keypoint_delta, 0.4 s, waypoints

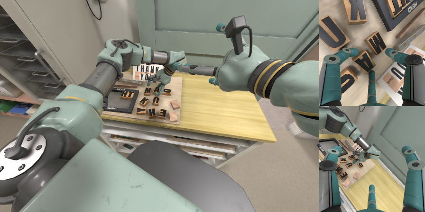R 123 166 299, -34 29 89, 93 0 36, 142, tips 0 -82 147, 71 41 147, -71 41 147. L -29 497 559, -50 86 11, -84 -51 18, 72, tips 0 44 147, 38 -22 147, -38 -22 146. Base. Camera 545, 0 77 63, 100 0 0

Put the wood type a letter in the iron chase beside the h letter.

R500500500 L500500500509505499493495502t500496500i497502500m503502500 B500500500
